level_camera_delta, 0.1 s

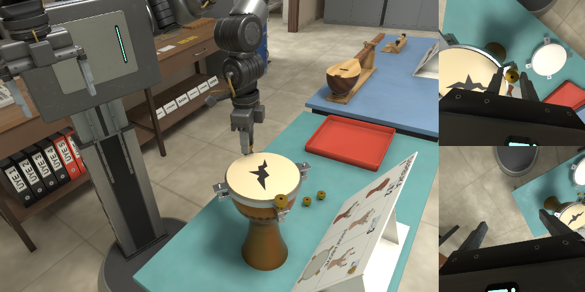R -329 235 540, 0 100 0, 80 0 60, 110. L 29 471 678, 0 100 0, 32 0 95, 35. Base. Camera 780, -6 57 82, 100 10 0

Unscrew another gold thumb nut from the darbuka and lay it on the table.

R500500500 L500500500500500500485
